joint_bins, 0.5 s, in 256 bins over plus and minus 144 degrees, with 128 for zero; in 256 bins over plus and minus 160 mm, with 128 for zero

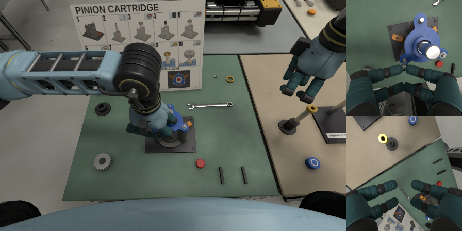R joints 93 78 -76 126 101 -103 -100, 372 -296 216, 1 1 -100, -86 51 0, 22, tips 19 -19 109, 19 19 109, -19 19 109, -19 -19 109. L joints 81 30 -83 129 -94 97 -3, 309 45 127, 0 0 -100, -18 -98 0, 3, tips 19 10 109, 19 -10 108, -19 -6 108, -19 5 108. Torso joints 661. Base. Camera 119 -3 544, 49 -1 -87, -3 -100 0

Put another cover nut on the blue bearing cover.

128 128 128 128 128 128 128 48 128 128 128 128 128 128 128 128 128 128 128 128 127 128 127 127 126 127 127 0 128 128 128 128 128 128 128 128 128 128 128 128 128 128 128 128
